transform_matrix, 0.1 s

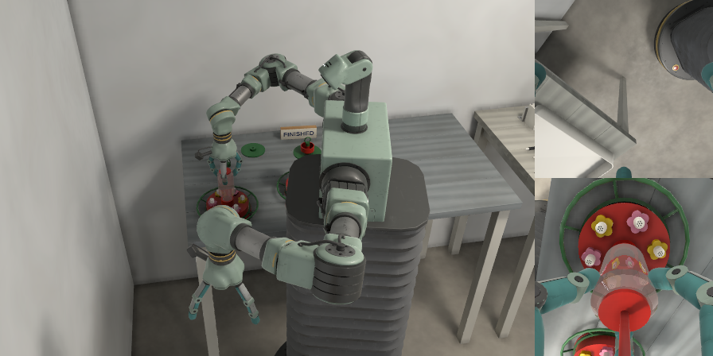R 431 -263 155, 0 0 -100, 11 -99 0, 49, tips 0 -32 146, 28 17 146, -28 16 146. L 303 423 317, 0 0 -100, 0 -100 0, 142, tips 0 82 147, 71 -41 147, -71 -41 147. Base. Camera 95 1287 1352, 10 -79 -61, -99 -11 -2
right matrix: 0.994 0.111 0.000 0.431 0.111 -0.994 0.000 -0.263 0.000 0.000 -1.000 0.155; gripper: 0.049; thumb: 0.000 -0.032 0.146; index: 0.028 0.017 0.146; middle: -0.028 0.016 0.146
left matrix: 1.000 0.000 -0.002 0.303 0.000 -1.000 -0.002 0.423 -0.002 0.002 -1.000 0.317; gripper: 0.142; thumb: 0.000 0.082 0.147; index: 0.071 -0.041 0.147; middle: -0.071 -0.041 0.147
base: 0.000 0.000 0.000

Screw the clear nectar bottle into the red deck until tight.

right matrix: 0.856 -0.517 -0.001 0.431 -0.517 -0.856 0.000 -0.264 -0.001 0.001 -1.000 0.153; gripper: 0.034; thumb: 0.000 -0.011 0.137; index: 0.003 0.001 0.133; middle: -0.003 0.002 0.134
left matrix: 1.000 0.000 -0.002 0.303 0.000 -1.000 -0.001 0.422 -0.002 0.001 -1.000 0.317
